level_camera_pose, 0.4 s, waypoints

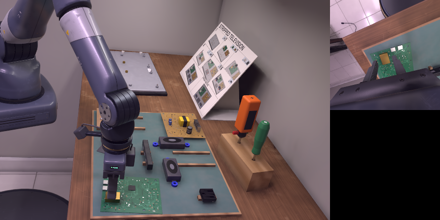R -45 585 640, 0 100 1, -8 -1 100, 42. Base. Camera 635, 7 48 87, 99 -14 0
R489646410500600501492499600042 B500500500

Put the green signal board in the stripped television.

R489648410500600501491499600042
